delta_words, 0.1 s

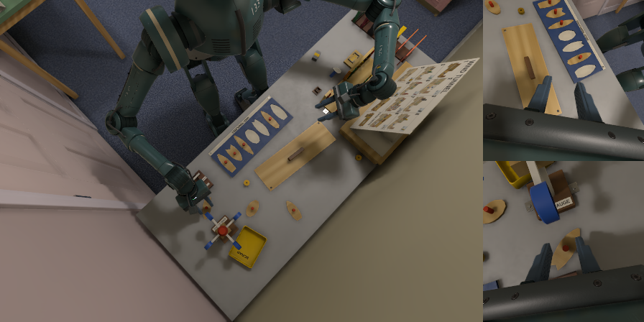R -145 1040 23, 32 85 -42, -80 0 -60, 38. L 265 895 340, -63 77 -8, -14 0 99, 38. Base. Camera 1827, -1 98 19, 100 1 0

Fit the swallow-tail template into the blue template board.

R down 10 tipaway 0 B500500500
